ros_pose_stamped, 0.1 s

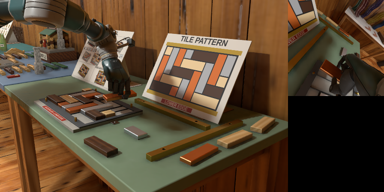R 290 -535 922, 8 12 -99, -50 -86 -15, 19, tips 17 23 107, 17 69 108, 7 45 63, -10 42 56, -22 42 51. Base. Camera -559 -1092 1232, 84 46 -29, 47 -88 -2
pose: {position: {x: 0.2897, y: -0.5349, z: 0.9222}, orientation: {x: -0.963, y: 0.259, z: -0.023, w: 0.071}}
gripper: {position: 0.0194}
thumb: {thumb_x: 0.0168, thumb_y: 0.0227, thumb_z: 0.1069}
index: {index_x: 0.0170, index_y: 0.0691, index_z: 0.1076}
middle: {middle_x: 0.0066, middle_y: 0.0451, middle_z: 0.0626}
ring: {ring_x: -0.0101, ring_y: 0.0422, ring_z: 0.0561}
little: {little_x: -0.0219, little_y: 0.0417, little_z: 0.0509}
base: {forward: 0.0000, left: 0.0000, turn_left: 0.000}

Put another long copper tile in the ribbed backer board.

pose: {position: {x: 0.2947, y: -0.5009, z: 0.9068}, orientation: {x: -0.970, y: 0.225, z: -0.024, w: 0.093}}
gripper: {position: 0.0039}
thumb: {thumb_x: 0.0172, thumb_y: 0.0343, thumb_z: 0.1022}
index: {index_x: 0.0190, index_y: 0.0561, index_z: 0.1022}
middle: {middle_x: 0.0066, middle_y: 0.0451, middle_z: 0.0625}
ring: {ring_x: -0.0105, ring_y: 0.0417, ring_z: 0.0566}
little: {little_x: -0.0216, little_y: 0.0417, little_z: 0.0511}
